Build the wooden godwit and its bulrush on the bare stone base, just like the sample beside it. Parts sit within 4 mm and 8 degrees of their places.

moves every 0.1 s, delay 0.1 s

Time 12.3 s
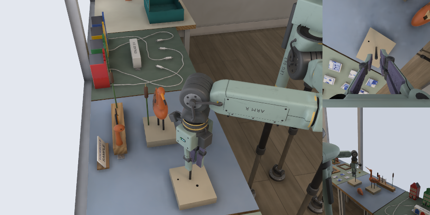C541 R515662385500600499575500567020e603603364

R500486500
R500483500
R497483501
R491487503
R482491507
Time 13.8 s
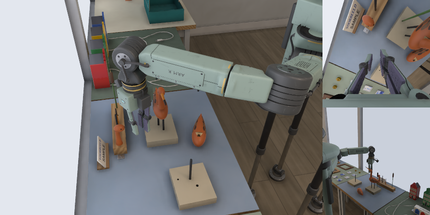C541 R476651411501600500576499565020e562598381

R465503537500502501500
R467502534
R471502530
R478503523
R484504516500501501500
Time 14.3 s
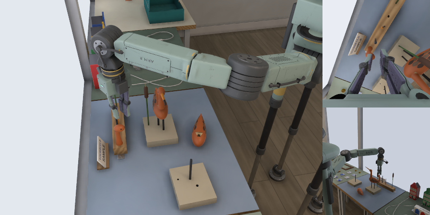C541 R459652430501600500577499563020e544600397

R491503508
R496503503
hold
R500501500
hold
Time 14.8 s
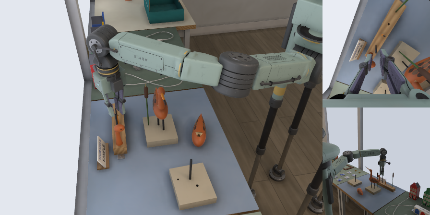C541 R456654434500600500578500563020e540602402

hold
R500505500
R500511501499500501500
R500516500
R500516500500500500500
R500515500
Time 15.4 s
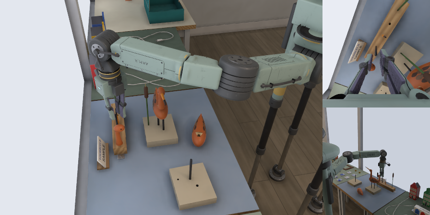C541 R456659434499600499578501563020e540603401

R500512500
R500507500
R500503500
hold
R500501500500500500480
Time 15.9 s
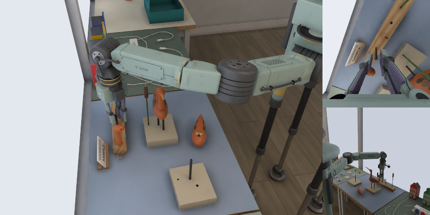C541 R456663434500600500578500563020e540606400

hold
hold
hold
hold
hold
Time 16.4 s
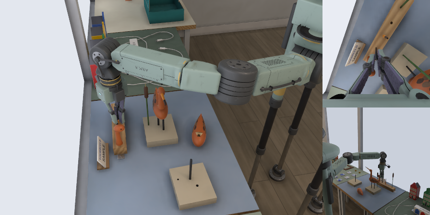C541 R456663434500600500578500563006e540606400

hold
hold
hold
hold
R500497500
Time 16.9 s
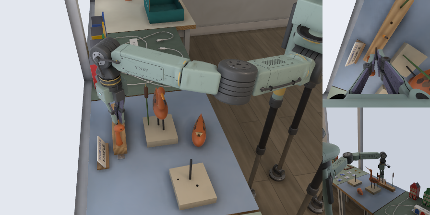C541 R456663434500600500578500563005e540606400

R500494500
R500491500
R500489500
R500487500
R500485500
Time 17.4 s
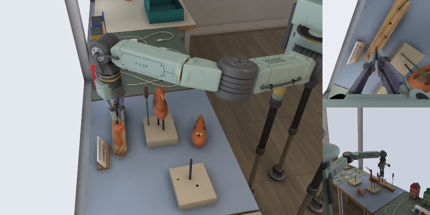C541 R456659434500600500578500563005e540604400

R500483500
R501482500
R504481502
R509479502
R517473499500501500500
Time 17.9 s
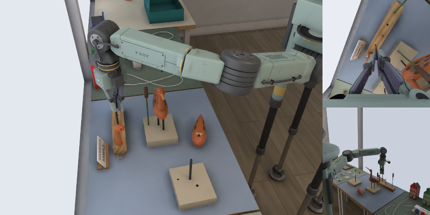C541 R457650434499600500578501563005e541600402

R523468495
R528470487500501499500
R531476479500502498500
R532484470
R534492463500502499500
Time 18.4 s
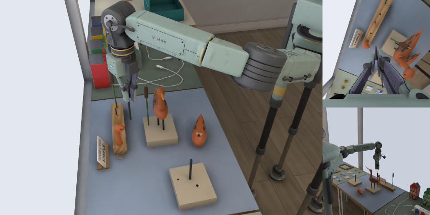C541 R471635427500600499579501561005e551592394

R533499459500502499500
R531504460500502499500
R531509460500502499500
R531511460500503499500
R531514461
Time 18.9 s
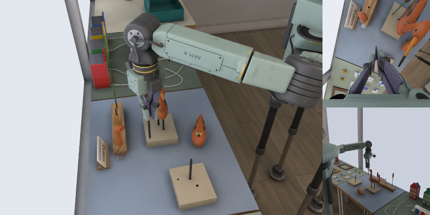C541 R487636405500600499582500558005e570591379

R532517462500502500500
R533519464500502500500
R534520468501502500500
R537522471501502500500
R538522476500502500500
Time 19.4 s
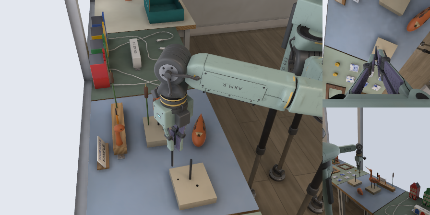C541 R504646385500600500584500554005e589597368

R535519485
R530515493500501499500
R522512499
R514509501
R506505502
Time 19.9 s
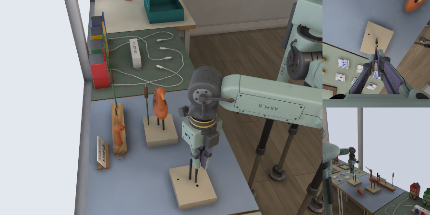C541 R519655379500600500585500553005e607603364

R502503501
hold
R499501500
hold
hold
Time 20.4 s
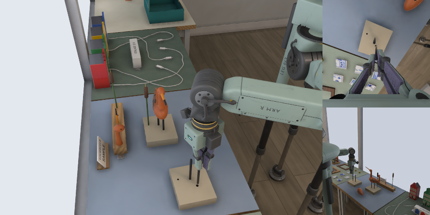C541 R520656379500600500585500553005e609603363

hold
R500501499
R499503499
R499504499
R500505499
R500506499
R500506500
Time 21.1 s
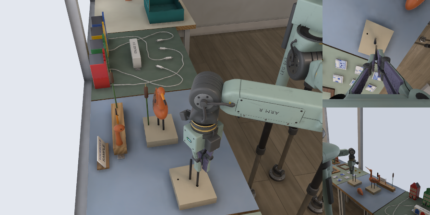C541 R520658378500600500585500553005e608604363

R500506500
R500506500500500501500
R501505500
R500505500
R500506500
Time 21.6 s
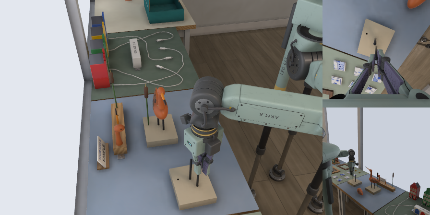C541 R520661378500600500585500553005e609606363

R499506500
R499505500
R499505500
hold
R500500500
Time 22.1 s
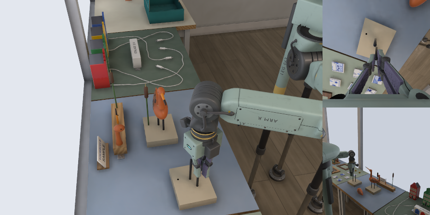C541 R520664378500600500585500553005e609607362

hold
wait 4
R500500500500500500514
hold
hold
hold
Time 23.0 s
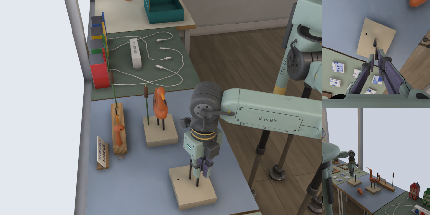C541 R520664378500600500585500553013e609607362

hold
R500498500
R500494500
R500490500
R500487500
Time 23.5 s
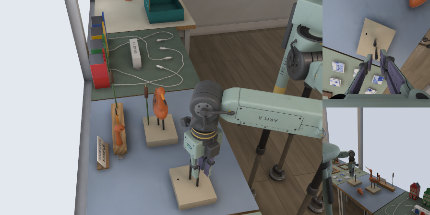C541 R520663378500600500585500553020e609607363

R500485500
R500482500
R495484502500499500500
R488488506500496500500
R477490512500491500500
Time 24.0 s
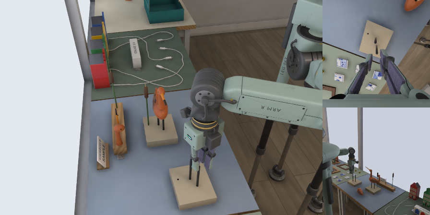C541 R519655379500600500585500553020e608603364

R467488517500486500500
R462488520500483500500
R462488520500482500500
R463489520500481500500
R465490520500480500518
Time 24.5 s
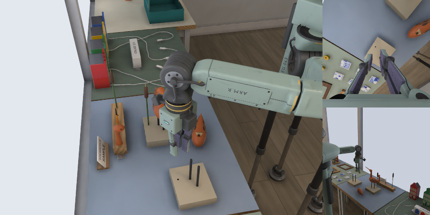C541 R503649388500600500569500573020e590597368

R466491520499480500500
R467492518499481501500
R467493520500481501500
R468495521500481501500
R469499522500481500500
